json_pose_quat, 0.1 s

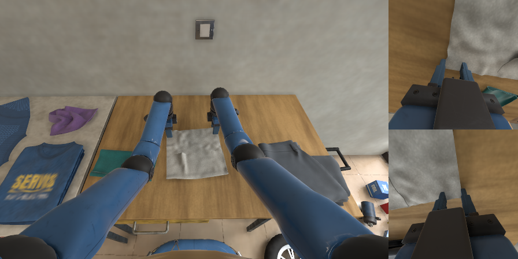R 680 -110 821, 0 0 -100, 100 10 0, 38. L 658 128 821, 0 -1 -100, -99 -10 0, 38. Base. Head 0 52. Camera 106 0 1541, 62 0 -79, 0 -100 0
{"right": {"position": [0.680, -0.110, 0.821], "rotation": [0.000, 0.673, 0.740, 0.000], "gripper": 0.038}, "left": {"position": [0.658, 0.128, 0.821], "rotation": [0.003, 0.742, -0.671, 0.003], "gripper": 0.038}, "base": [0.000, 0.000, 0.000], "head": [-0.001, 0.902]}

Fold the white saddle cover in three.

{"right": {"position": [0.680, -0.110, 0.815]}, "left": {"position": [0.658, 0.128, 0.815]}, "head": [-0.003, 0.903]}
